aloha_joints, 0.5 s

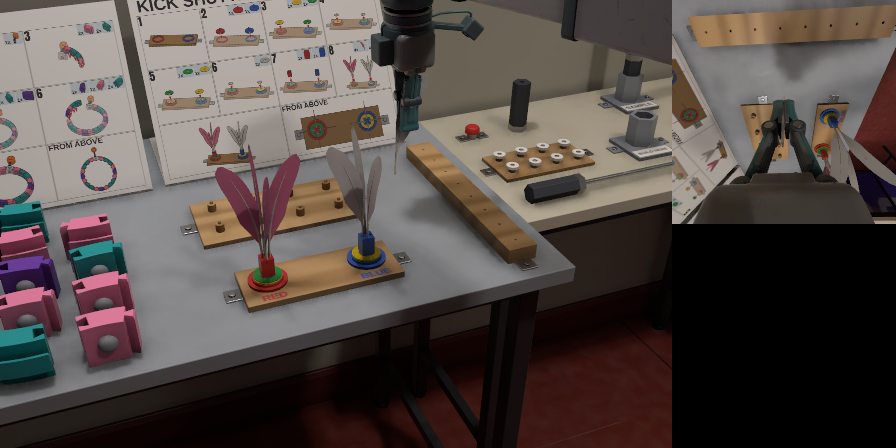R joints -15 88 164 163 -1 -88 -75, 810 200 144, 0 -2 -100, -100 0 0, 0. Torso joints 691. Base. Camera -84 603 585, 81 -26 -53, -33 -94 -3
[-0.265, 1.532, 0.164, 0.163, -0.023, -1.536, -1.304, 0.00, 0.691, 0.000, 0.000, 0.000]

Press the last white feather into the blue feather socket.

[-0.415, 1.527, 0.129, 0.127, -0.033, -1.540, -1.153, 0.00, 0.691, 0.000, 0.000, 0.000]
